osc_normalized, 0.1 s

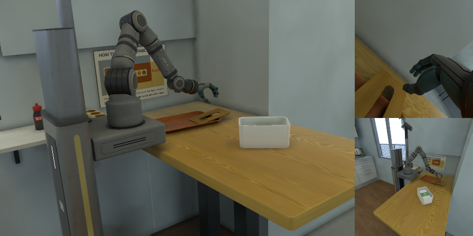R 553 101 55, 54 -6 -84, 84 -6 54, 30, tips 13 18 104, 17 60 105, 3 61 105. Base. Camera -459 -1183 414, 52 81 -26, 83 -55 -6

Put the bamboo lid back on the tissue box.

[0.000, -0.001, -0.005, 0.013, 0.002, -0.002, 0.26, 0.000, 0.000, 0.000, 0.000, 0.000, 0.000, 0.000, 0.000, 0.000, 0.000, 0.000, 0.000]
